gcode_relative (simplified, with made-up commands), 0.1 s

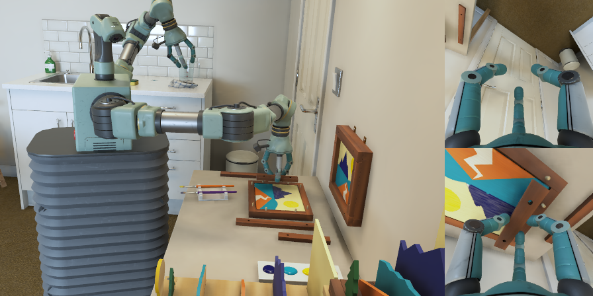R 589 -170 65, 2 3 -100, 28 96 3, 30, tips 0 -26 147, 18 12 146, -18 12 146. L 333 280 392, 40 8 -91, -70 67 -24, 47, tips 0 32 147, 27 -16 146, -27 -16 146. Base. Camera 79 -1412 593, 23 92 -31, 97 -23 4

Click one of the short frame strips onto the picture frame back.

T1 G91 G1 X2.7 Y10.0 Z-3.3 A-0.5 B0.3 C-0.1 S15.1
T2 G91 G1 X0.0 Y0.0 Z0.0 A0.0 B0.0 C0.0 S47.2
